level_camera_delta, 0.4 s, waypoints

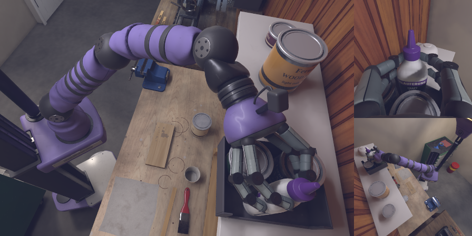R 177 308 49, 39 23 -89, -92 0 -40, 21, tips 19 -20 146, 18 17 146, -18 36 146, -18 -39 146. Camera 949, 5 87 48, 100 -5 0

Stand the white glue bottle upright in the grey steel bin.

R501500499500500500509t500494500i500506500m500505500r500496500
